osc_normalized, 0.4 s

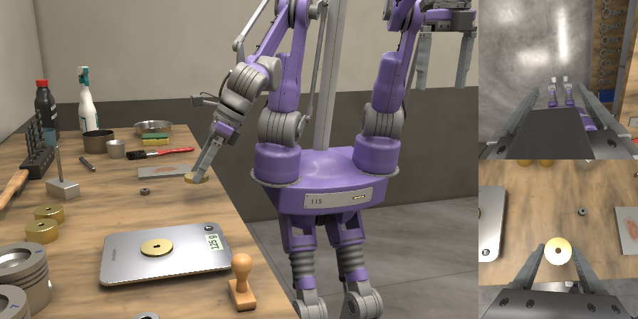R 217 -474 72, -6 -49 -87, -99 11 0, 56. L 413 -8 286, 0 0 -100, 0 -100 0, 80. Camera 1101 -592 383, -93 23 -30, 24 97 0

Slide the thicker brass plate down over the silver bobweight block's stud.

[-0.212, -0.515, 0.194, 0.006, -0.002, -0.023, -0.14, 0.000, 0.000, 0.000, 0.000, 0.000, 0.000, -1.00]
